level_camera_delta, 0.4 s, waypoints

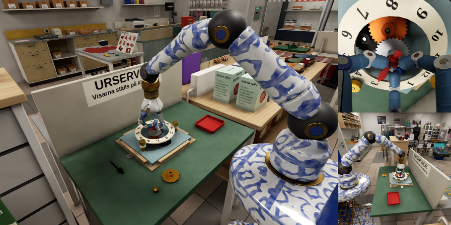R -79 471 704, 0 100 0, -71 0 71, 16, tips 0 -19 133, 13 8 132, -13 8 132. Base. Camera 549, -1 49 87, 100 2 0

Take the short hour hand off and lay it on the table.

R500485500500500500485t500515489i481489484m518489484 B500500500
